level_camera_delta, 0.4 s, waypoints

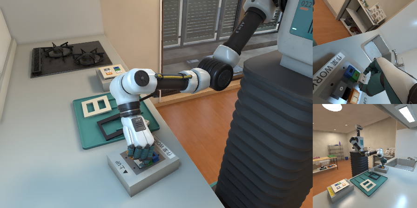R -50 540 484, -15 98 -13, 57 -2 -82, 13, tips 14 27 124, 15 66 125, 7 45 64, -10 43 57, -22 41 52. Base. Camera 616, 0 57 82, 100 0 0

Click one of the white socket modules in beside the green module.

R503524503500500500487t502512497i501489497m500499501r500500500l500500500 B500500500
